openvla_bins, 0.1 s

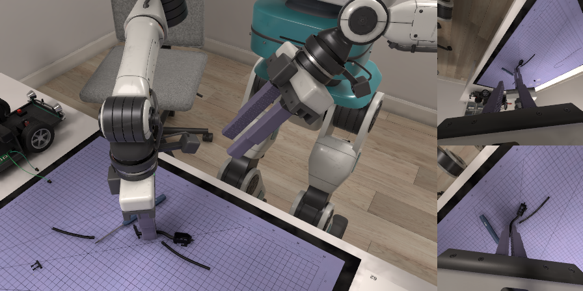R -126 154 692, -1 73 68, 13 67 -73, 6. L 25 -8 623, -65 62 45, 17 69 -71, 36. Camera 601, 1 -74 -68

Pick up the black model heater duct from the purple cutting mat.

128 127 127 128 128 128 0 126 129 128 128 129 129 71
